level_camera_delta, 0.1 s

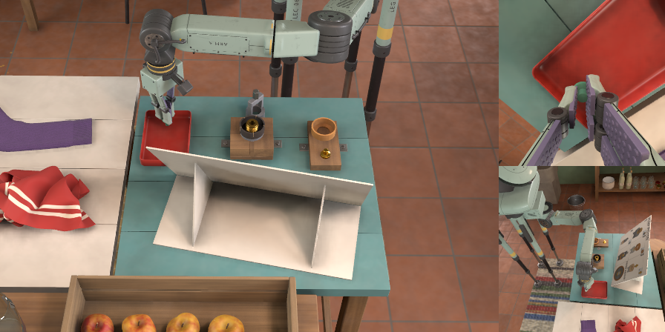R -179 1177 1141, 0 100 0, -65 0 -76, 9. Camera 1225, 1 77 64, 100 -1 0

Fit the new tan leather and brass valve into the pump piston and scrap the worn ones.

R500503500500500500497
